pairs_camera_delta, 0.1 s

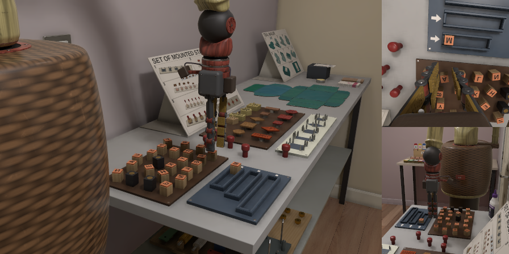R 55 34 914, -1 95 32, -39 29 -87, 27. Camera 395, 1 -95 -32

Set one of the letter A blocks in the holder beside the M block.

position x=-24 y=+1 z=+14 rotation rx=+0.1 ry=-3.9 rz=-0.9
